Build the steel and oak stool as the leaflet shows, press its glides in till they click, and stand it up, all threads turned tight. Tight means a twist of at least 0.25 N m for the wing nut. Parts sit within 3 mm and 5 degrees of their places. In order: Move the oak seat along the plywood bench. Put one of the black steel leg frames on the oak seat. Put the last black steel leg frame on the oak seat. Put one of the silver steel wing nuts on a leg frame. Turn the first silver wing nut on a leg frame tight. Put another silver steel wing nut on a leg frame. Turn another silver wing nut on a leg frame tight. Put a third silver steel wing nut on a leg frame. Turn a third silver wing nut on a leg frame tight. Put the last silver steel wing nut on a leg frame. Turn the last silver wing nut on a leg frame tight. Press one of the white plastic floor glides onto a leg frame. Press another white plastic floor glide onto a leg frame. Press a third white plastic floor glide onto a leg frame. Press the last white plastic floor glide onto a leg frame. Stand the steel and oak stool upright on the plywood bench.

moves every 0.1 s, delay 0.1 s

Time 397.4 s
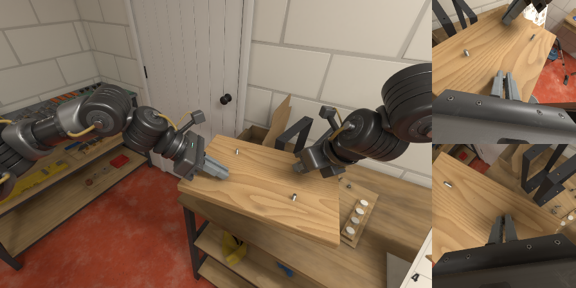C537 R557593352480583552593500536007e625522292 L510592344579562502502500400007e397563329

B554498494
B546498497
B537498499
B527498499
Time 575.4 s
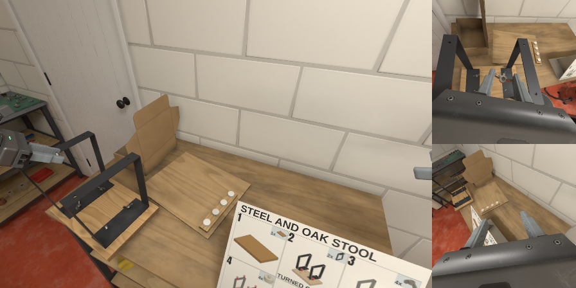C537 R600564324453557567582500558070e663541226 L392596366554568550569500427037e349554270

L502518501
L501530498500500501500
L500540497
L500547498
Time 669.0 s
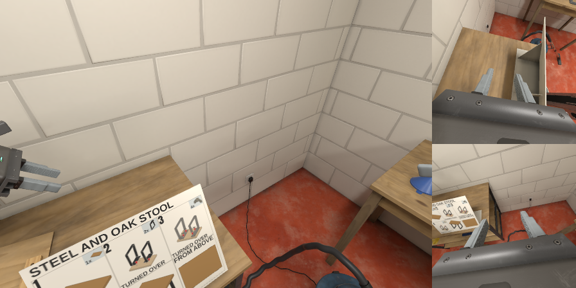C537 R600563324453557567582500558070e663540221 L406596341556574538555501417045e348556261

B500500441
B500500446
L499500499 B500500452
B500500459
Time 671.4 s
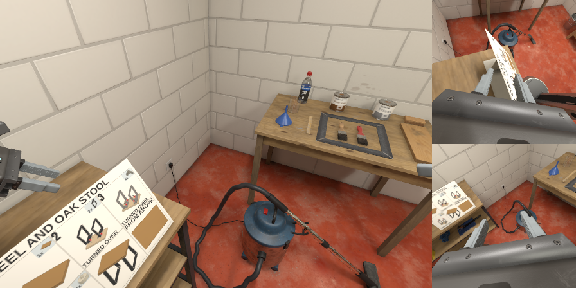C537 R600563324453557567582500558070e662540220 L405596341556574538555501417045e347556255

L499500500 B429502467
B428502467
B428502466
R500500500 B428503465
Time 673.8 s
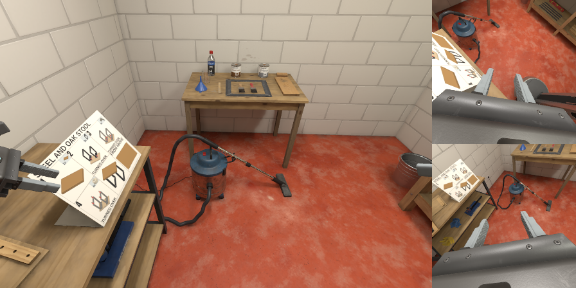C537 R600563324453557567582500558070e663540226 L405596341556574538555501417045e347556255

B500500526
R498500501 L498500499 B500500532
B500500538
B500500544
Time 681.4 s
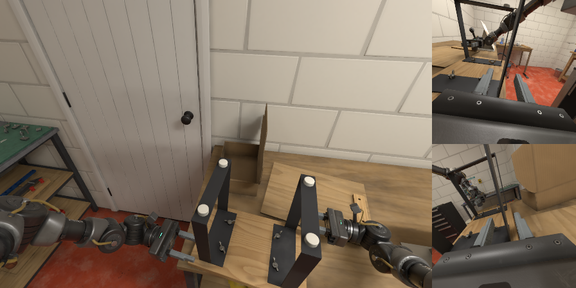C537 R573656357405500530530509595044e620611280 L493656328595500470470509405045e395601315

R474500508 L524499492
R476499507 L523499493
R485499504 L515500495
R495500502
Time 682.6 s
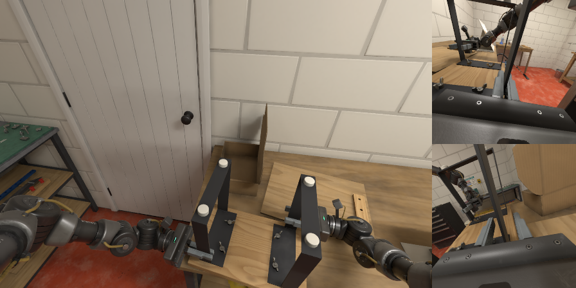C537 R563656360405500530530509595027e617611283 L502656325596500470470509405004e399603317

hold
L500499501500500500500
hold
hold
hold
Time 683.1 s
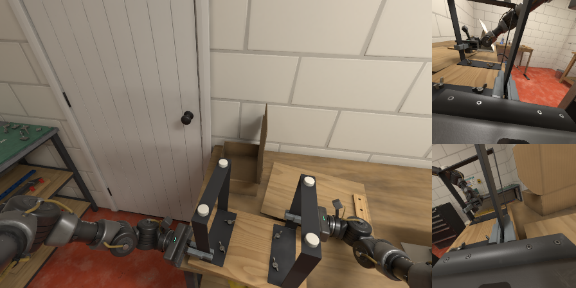C537 R563656360405500530530509595004e617611283 L502656325596500471471509405004e399603317

R501496501 L500496501
R501492501 L500491501
R501486501 L500486501
R501480500 L500480500
R500475499 L500477498
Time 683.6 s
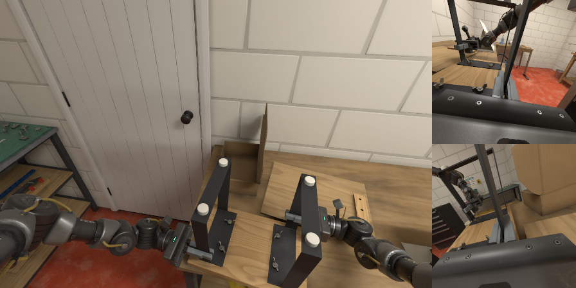C537 R563654359405500530530510595004e620608280 L501654324595500470470507405004e397600315

R499472497 L500475496
R499479497 L499481496
hold
hold
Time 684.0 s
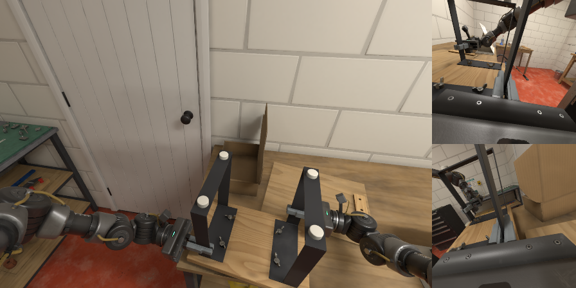C537 R563648360405500530530510595004e624605281 L501648324596501470470508405004e395597317

hold
R498496494494499502500 L499484495493500501500
R497499489486499504500 L497473491486500504500e489486501
R495497486483499505500 L496465490483500505500e486482501
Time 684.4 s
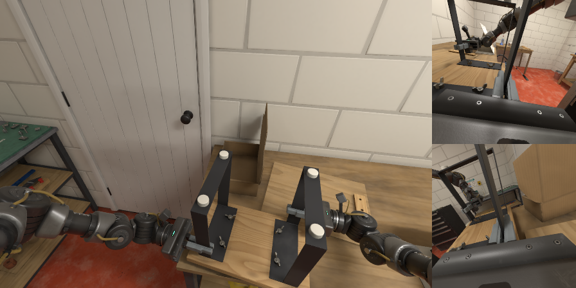C537 R563649358405500530530518594004e625605279 L501645323596500470470500404004e393594316

R495495487485499505500 L496464492484500505500e486483499
R494494487485499505500 L497464495484500505500e486481499
R494496487485499505500 L497465496484500505500
R494497486485499505500 L497468497484500505500
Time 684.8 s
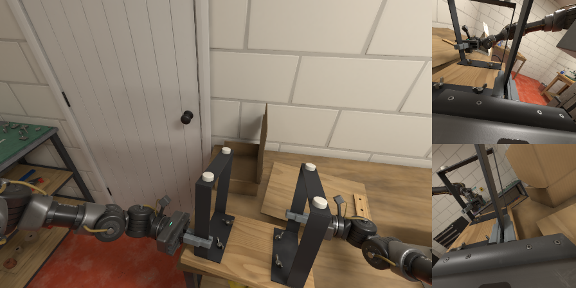C537 R561650354405500530527544586004e628604277 L500632322596500471472473408004e387586316

R493497485485499505500 L497469498484500505500
R493498483485499505500 L497471499484500504500
R492499483485499505500 L497472500484500504500
R492500483485499505500 L498474502484500505500
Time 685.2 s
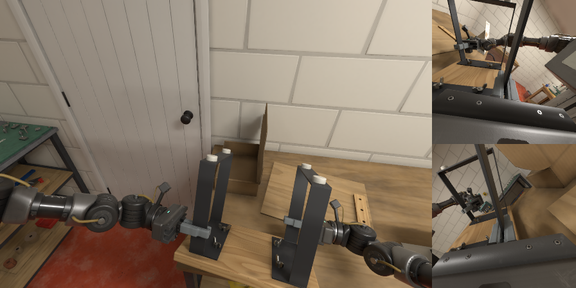C537 R558651349404501529522566572004e631604274 L500621323596500471475448418004e383582315

R492501483484499505500 L498476503484500505500
R492500483485499505500 L498478504484500504500
R491498482484499505500 L498477505483500504500
R491495483485499505500 L498476507484500504500
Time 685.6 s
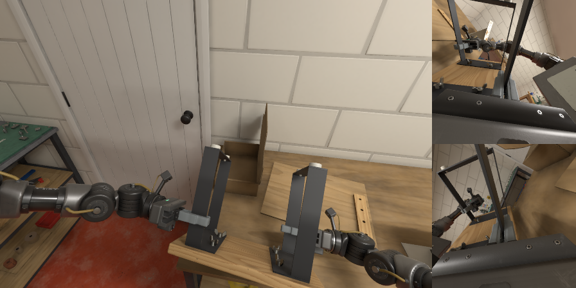C537 R555654343404500529516584552004e633606270 L499613326596500471481427435004e381579314

R491493482485499505500 L498475507484500505500
R491487482485499505500 L498472508484500504500e497489501
R492482482484499505500 L499468510484500504500e499487503
R492484483485499505500 L499471511484500504500e500489503
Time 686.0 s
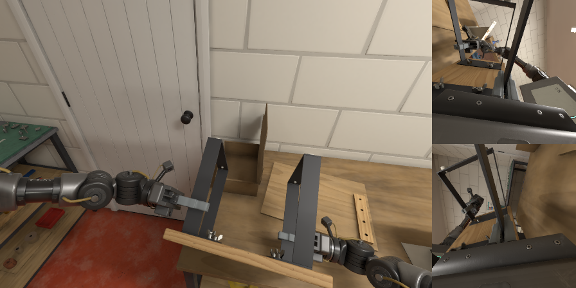C537 R551651337404501528509595528004e636605266 L499604331596500472487411456004e380575315

R491489482485499505500 L499478511484500505500e502494503
R491492482484499505500 L499484512483500504500e503498503
R492490483484499505500 L499485514483500504500e504498504
R492489484484499505500 L500485514483500504500e504497504
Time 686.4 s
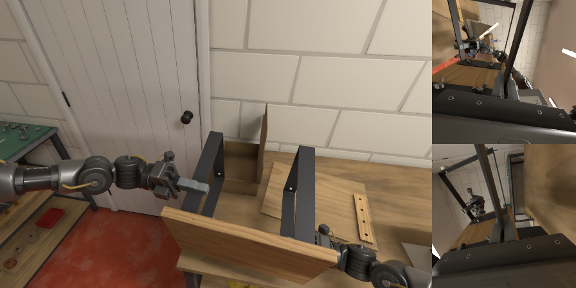C537 R547648331404500527501600503004e639605262 L499597338596500473495402480004e381573316

R492487484484500505500 L500485515483500504500e506498505
R492487483484500505500 L500487514483500504500e506499505
R492486484484500505500 L500489515483500504500
R493485485484499505500 L500490516483499504500
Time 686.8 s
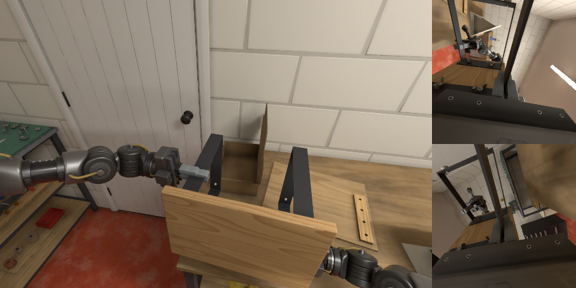C537 R544645325404500527494597477004e641605259 L499594346596500473502400506004e384573318

R493484487484499505500 L500491517483499504500
R493483487484500505500 L500492516483500504500
R493482487484500505500 L501492516483500504500
R494480487484500505500 L501493516483500504500
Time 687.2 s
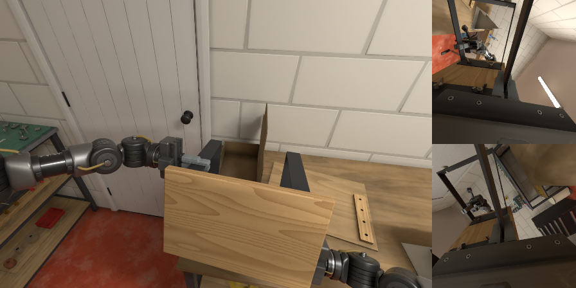C537 R541640321403500526488587453004e642604256 L499593354596500474509406532004e388574321

R494480488484500505500 L501495516483499504500
R495478490484499504500e506493498 L500496516483499504500
R495478491484499504500e506492499 L501496516483499504500
R495477492484500504500e505493498 L501497516483499504500
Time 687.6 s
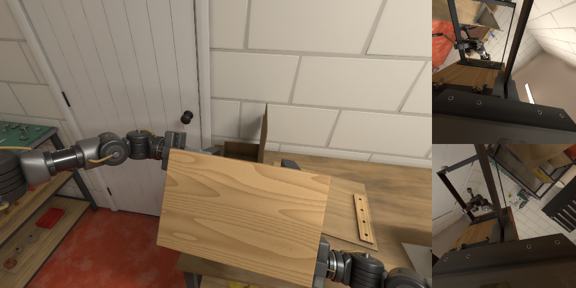C537 R538633318403500525483571431004e644602255 L500593363597500474515418555004e392576323

R496477492484500504500e504494498 L501499515483500505500
R497482493484500504500e503495499 L501505514483499504500
R498486494484500504500e502496500 L502511513483499504500
R498486496484500504500e502496500 L501512513483499505500
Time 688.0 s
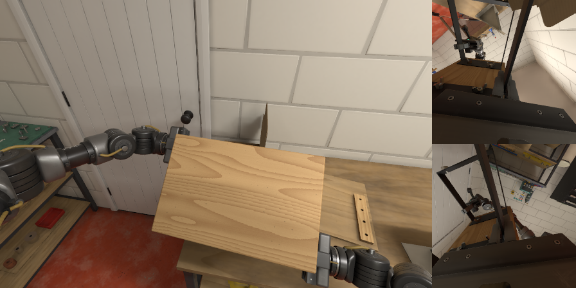C537 R537627317403500525478549415004e645601254 L500597370597500475519437575004e399579326

R498483497484500504500e502495501 L501510512483499505500
R499483498484500504500e502495501 L501511511483499504500
R499484498484500504500e502495501 L502512510483500504500
R500485499484500504500e502495502 L502515509483500504500
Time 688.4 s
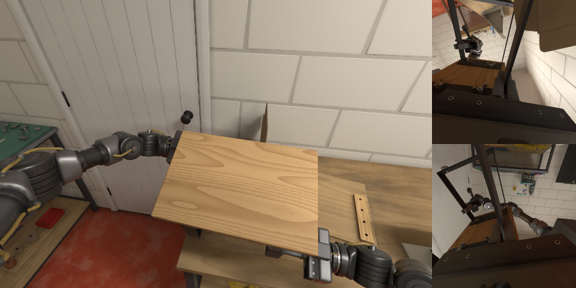C537 R536622317403500524476523406004e646599255 L501605377597500475523460589004e408582329

R501488500484500504500e501497502 L502518507483499505500
R502491502484499503500e500498502 L502522506484499504500
R501495502485500503500e499499503 L501524506485499504500
R500510499491500501500e497504502 L501528502491500503500
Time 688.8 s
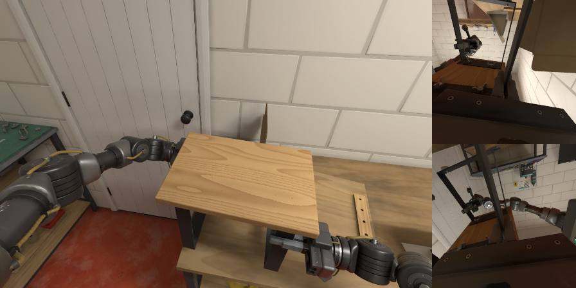C537 R536619320403500524476496403004e646599255 L502616382597499475524486596004e418587331

R500523497498500500500e494509501 L500528498
R500517495e496506500 L500517496
R500503495e499500501 L499502496
Re501497501 L499493496
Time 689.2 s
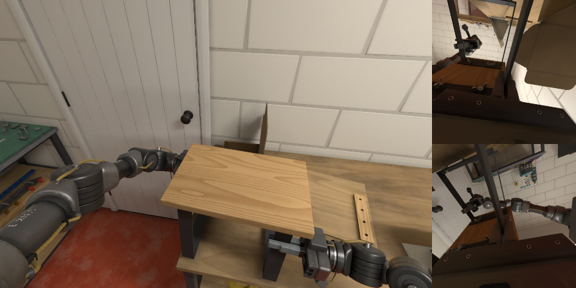C537 R537627320403500524476491403004e643603255 L502627382597499475525491597004e425592330

hold
R499495495 L499495496
R499498493 L499498495
R498501491 L499501493
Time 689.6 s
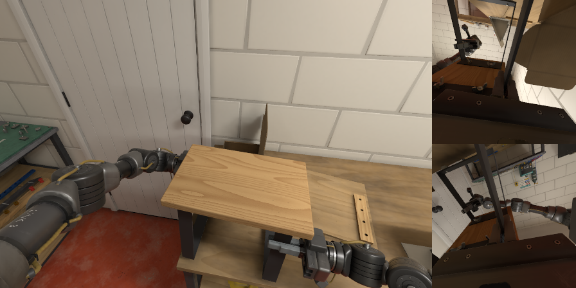C537 R537627320403500524476491403004e644603255 L502627382597499475525491597004e425592330

R498504491 L499503493
R498504493501500499500 L499504495
R499503495 L499503497
R500502497 L500502498
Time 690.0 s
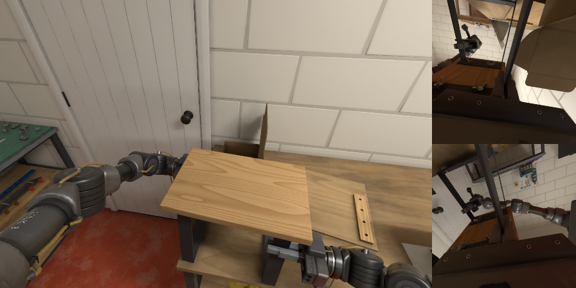C537 R536631319403500525475491404004e643604255 L502631381597499475525491596004e427594330

hold
hold
hold
R500496499 L500495499500500500500
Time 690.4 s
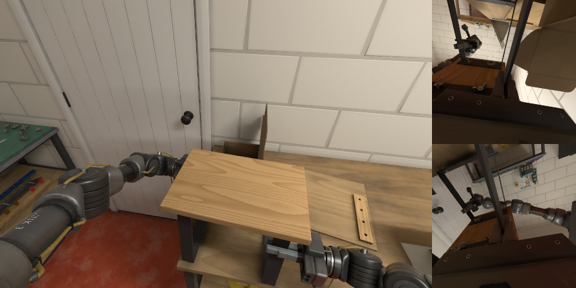C537 R536631319403500525475491404004e643605255 L502631382597499475525491596004e428594331

hold
hold
hold
R500496498 L500495498
hold
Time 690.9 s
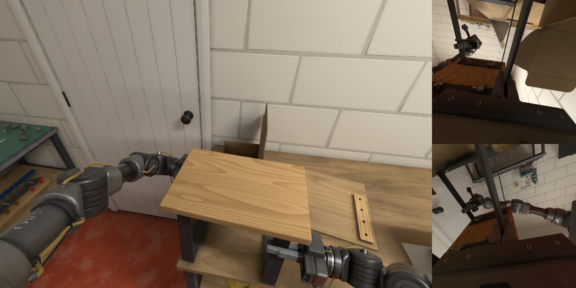C537 R536630319403500525475491404004e643604255 L502631381597499475525491596004e427594331

hold
hold
R500499498500500500540 L500498498500500500540
hold
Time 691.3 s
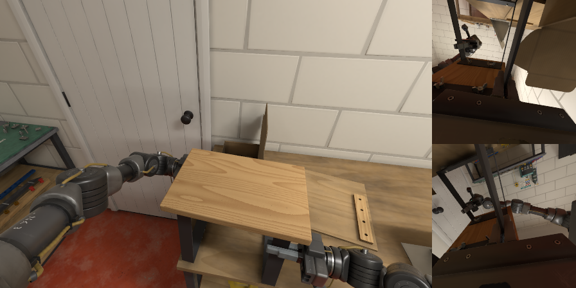C537 R536631319403500525475491404004e643604255 L502631381597499475525491596004e427594330

hold
R500502498
hold
hold
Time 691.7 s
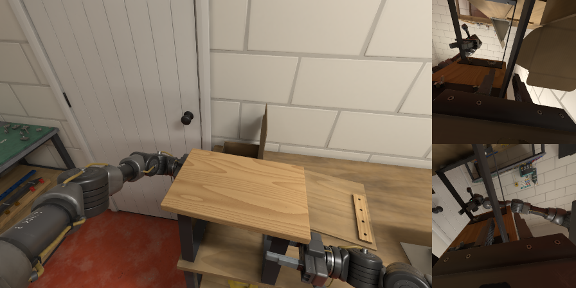C537 R536630319403500525475491404044e643605256 L502630382597499475525491596044e428594332

R502501499 L498501500
R511503495 L489503501500500501500
R521505493 L478505505
R531503491 L466504509500500501500
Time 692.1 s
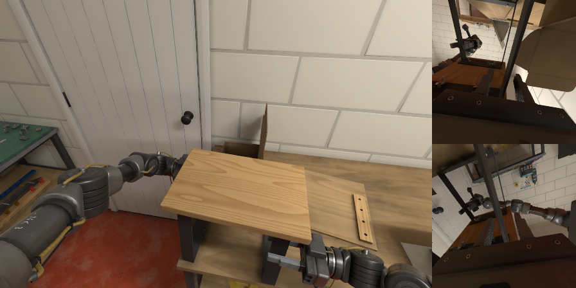C537 R539631318403500525475491404044e645603253 L499631382597499475525491596044e428594331

R539501489 L459502510
R541500487 L454500504
R538500484 L453499494
R531499472 L448499486
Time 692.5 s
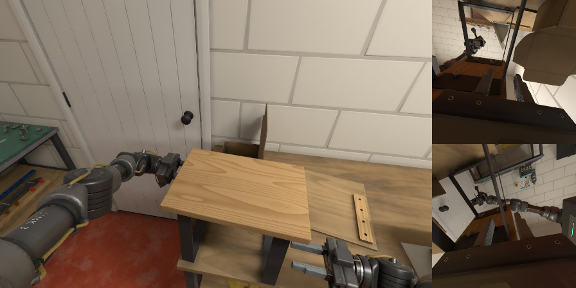C537 R555632314403500525475491404044e651596244 L481632385597500475525491596044e423594330

R523499459 L446499480
R519499452500500500500 L446499477
R518499452 L449499477
R515499461 L460500481
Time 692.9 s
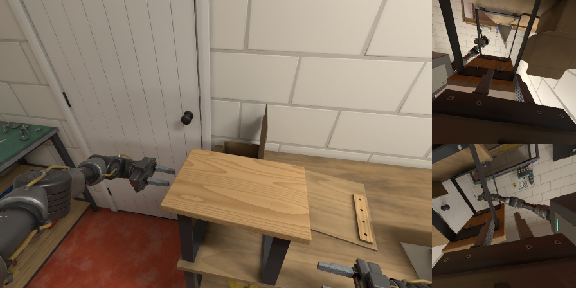C537 R566632297403500525475491404044e658588229 L460632377597500475525491596044e401590324

R511500473 L473500488
R505500487 L486500495
R502500497
hold
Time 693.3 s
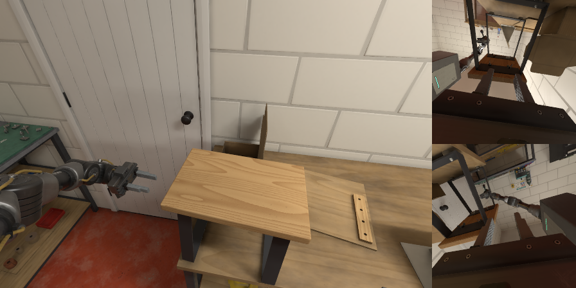C537 R569632287403500525475491404044e660584225 L449632372597500475525492596044e395590322

hold
hold
hold
hold
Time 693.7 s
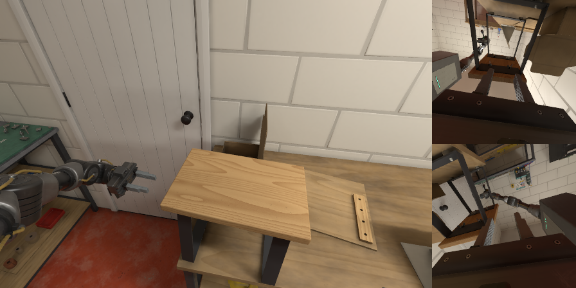C537 R569632287403500525475491404044e660584225 L449632372597500475525491596044e395590322

L500500500
hold
hold
hold
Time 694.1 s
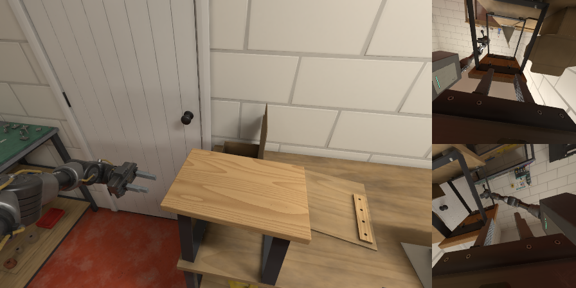C537 R569632287403500525475491404044e660584225 L449632372597500475525491596044e395589321

hold
hold
hold
hold
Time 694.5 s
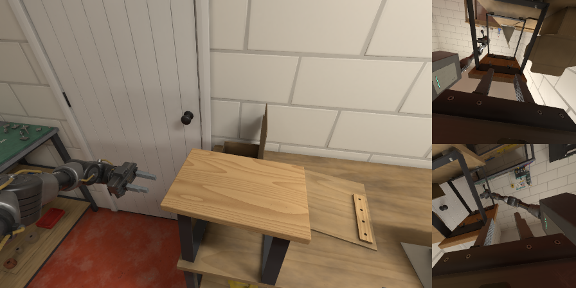C537 R569632287403500525475491404044e660584225 L449632372597500475525491596044e395590321

done
